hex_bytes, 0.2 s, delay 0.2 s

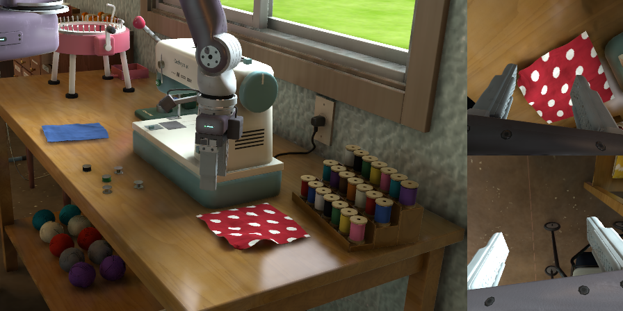R -368 290 776, 0 100 0, 75 0 66, 94. L -18 430 1055, -1 100 -1, 23 2 97, 65. Camera 1299, 1 35 94, 100 -4 0

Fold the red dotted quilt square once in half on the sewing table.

8008008008008008000007F18078BC80980D9BF677
